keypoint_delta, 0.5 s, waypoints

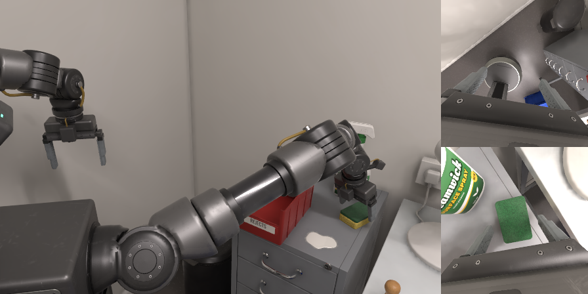R 415 630 846, 29 94 18, 54 0 -84, 94. L -368 429 776, 0 100 0, 99 0 15, 110. Camera 1417, 0 45 89, 100 0 0

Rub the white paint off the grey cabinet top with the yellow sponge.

R507524505500499500500500500 L500500500
